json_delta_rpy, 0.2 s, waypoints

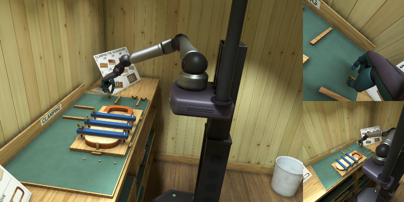R 572 -294 78, 0 0 -100, 100 -2 0, 16, tips 15 25 125, 15 69 125, 6 44 74, -10 40 66, -21 39 59. Base. Camera 125 1067 647, 11 -91 -41, -99 -14 5

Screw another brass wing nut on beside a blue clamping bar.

{"arm": {"position": {"x": 2.3, "y": -35.4, "z": -13.3}, "rotation": {"roll": -0.4, "pitch": 0.0, "yaw": -4.9}, "thumb": {"thumb_x": 0.1, "thumb_y": -0.1, "thumb_z": 0.0}, "index": {"index_x": -0.2, "index_y": 0.4, "index_z": 0.0}, "middle": {"middle_x": -0.1, "middle_y": -0.6, "middle_z": -0.3}, "ring": {"ring_x": -0.1, "ring_y": 0.1, "ring_z": 0.0}, "little": {"little_x": -0.4, "little_y": 0.0, "little_z": -0.6}}}
